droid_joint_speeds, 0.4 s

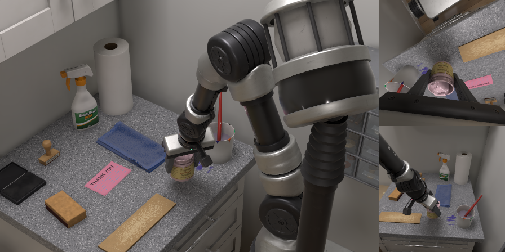R joints -9 18 -26 137 -18 2 37, 429 -153 987, 36 -25 -90, 57 82 0, 67. Torso joints 263. Camera -378 891 2149, 47 -63 -61, -81 -59 -1

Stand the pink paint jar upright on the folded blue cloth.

[0.37, 0.33, 0.41, -0.65, 0.13, 0.30, -0.10, 0.52, 0.000]
